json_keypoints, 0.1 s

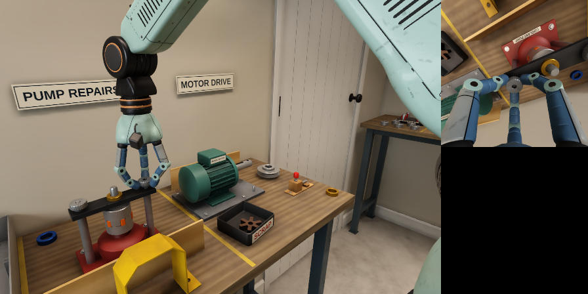R 477 175 151, 0 1 -100, 78 62 1, 23, tips 0 -20 145, 17 9 145, -16 10 145. Base. Camera -28 329 390, 77 -55 -31, -58 -81 -2
{"arm": {"points": [477.2, 173.7, 271.4, 460.6, 161.2, 151.3, 494.2, 188.0, 151.6], "thumb": [0.0, -19.9, 145.2], "index": [17.0, 9.5, 145.4], "middle": [-16.5, 9.6, 145.1]}, "base": [0.0, 0.0, 0.000]}

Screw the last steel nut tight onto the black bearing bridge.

{"arm": {"points": [476.5, 174.9, 270.4, 463.2, 173.3, 150.4, 491.1, 177.7, 150.5], "thumb": [0.0, -4.8, 137.7], "index": [-3.4, -1.2, 133.4], "middle": [1.2, -2.7, 134.1]}, "base": [-0.1, -0.2, 0.000]}
